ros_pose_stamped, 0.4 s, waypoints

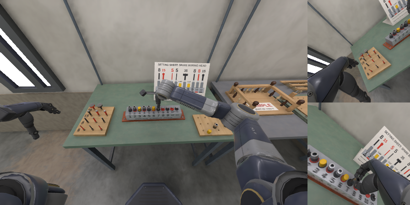R 572 -31 130, 0 0 -100, 100 5 0, 9, tips 15 35 124, 24 59 125, 5 59 125, -10 43 56, -22 42 51. L 349 439 254, 0 0 -100, -100 0 0, 96, tips 15 12 123, 21 -106 124, 4 -106 125, -13 -107 122, -28 -104 102. Base. Head 0 46. Camera 114 1 615, 70 0 -72, 0 -100 0
right_pose: {position: {x: 0.5725, y: -0.0313, z: 0.1302}, orientation: {x: -0.690, y: -0.723, z: 0.001, w: 0.001}}
right_gripper: {position: 0.0094}
right_thumb: {thumb_x: 0.0150, thumb_y: 0.0345, thumb_z: 0.1243}
right_index: {index_x: 0.0236, index_y: 0.0589, index_z: 0.1249}
right_middle: {middle_x: 0.0055, middle_y: 0.0589, middle_z: 0.1245}
right_ring: {ring_x: -0.0100, ring_y: 0.0432, ring_z: 0.0557}
right_little: {little_x: -0.0220, little_y: 0.0417, little_z: 0.0506}
left_pose: {position: {x: 0.3491, y: 0.4387, z: 0.2542}, orientation: {x: 0.707, y: -0.707, z: -0.001, w: 0.001}}
left_gripper: {position: 0.0960}
left_thumb: {thumb_x: 0.0150, thumb_y: 0.0120, thumb_z: 0.1231}
left_index: {index_x: 0.0211, index_y: -0.1057, index_z: 0.1242}
left_middle: {middle_x: 0.0040, middle_y: -0.1062, middle_z: 0.1253}
left_ring: {ring_x: -0.0126, ring_y: -0.1069, ring_z: 0.1215}
left_little: {little_x: -0.0281, little_y: -0.1044, little_z: 0.1022}
base: {forward: 0.0000, left: 0.0000, turn_left: 0.000}
head: {pan: -0.003, tilt: 0.798}

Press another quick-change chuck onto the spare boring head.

right_pose: {position: {x: 0.5724, y: -0.0313, z: 0.1127}, orientation: {x: -0.691, y: -0.723, z: 0.001, w: 0.001}}
right_gripper: {position: 0.0000}
right_thumb: {thumb_x: 0.0151, thumb_y: 0.0464, thumb_z: 0.1203}
right_index: {index_x: 0.0224, index_y: 0.0527, index_z: 0.1229}
right_middle: {middle_x: 0.0055, middle_y: 0.0533, middle_z: 0.1225}
right_ring: {ring_x: -0.0102, ring_y: 0.0435, ring_z: 0.0556}
right_little: {little_x: -0.0214, little_y: 0.0413, little_z: 0.0512}
left_pose: {position: {x: 0.3490, y: 0.4386, z: 0.2543}, orientation: {x: 0.707, y: -0.707, z: -0.001, w: 0.001}}
